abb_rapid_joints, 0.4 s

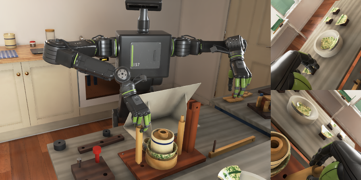R joints 100 44 -110 117 -121 51 -124, 470 -96 985, -1 -1 -100, 86 51 -1, 19, tips 16 27 124, 24 60 125, 6 63 126, -10 42 56, -22 42 51. L joints 92 87 -77 126 79 -71 34, 410 336 1097, 0 0 -100, -99 14 0, 54, tips 15 -12 124, 24 -81 126, 6 -82 125, -10 -40 66, -22 -39 60. Torso joints 465. Base. Camera 1284 -286 1483, -91 18 -37, 19 98 3
T_ROB_R: MoveAbsJ [99.9,43.6,-110.1,117.1,-120.8,50.7,-123.5], vmax, fine, tool0;
T_ROB_R: g_MoveTo 19.4;
T_ROB_R: Set_thumb [15.8,27.1,124.3];
T_ROB_R: Set_index [24.0,59.7,125.0];
T_ROB_R: Set_middle [6.3,63.1,125.8];
T_ROB_R: Set_ring [-10.3,42.4,56.1];
T_ROB_R: Set_little [-21.9,41.5,51.0];
T_ROB_L: MoveAbsJ [92.2,87.0,-77.0,126.5,79.1,-70.7,33.8], vmax, fine, tool0;
T_ROB_L: g_MoveTo 54.5;
T_ROB_L: Set_thumb [14.7,-12.1,124.3];
T_ROB_L: Set_index [23.6,-81.5,125.6];
T_ROB_L: Set_middle [5.9,-81.7,125.3];
T_ROB_L: Set_ring [-9.8,-39.9,65.8];
T_ROB_L: Set_little [-21.5,-38.7,60.0];
Set_torso [464.7];
Set_base [0.0,0.0,0.0];

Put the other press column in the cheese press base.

T_ROB_R: MoveAbsJ [99.2,41.7,-109.2,117.2,-120.9,50.9,-123.6], vmax, fine, tool0;
T_ROB_R: g_MoveTo 4.9;
T_ROB_R: Set_thumb [16.7,43.9,119.8];
T_ROB_R: Set_index [22.7,53.9,123.1];
T_ROB_R: Set_middle [5.8,52.3,121.0];
T_ROB_R: Set_ring [-10.4,42.4,56.1];
T_ROB_R: Set_little [-21.6,41.9,51.2];
T_ROB_L: MoveAbsJ [92.2,86.9,-76.9,126.5,79.2,-70.8,33.8], vmax, fine, tool0;
T_ROB_L: g_MoveTo 54.4;
T_ROB_L: Set_thumb [15.1,-11.9,124.3];
T_ROB_L: Set_index [23.4,-81.7,125.6];
T_ROB_L: Set_little [-21.3,-38.6,60.0];
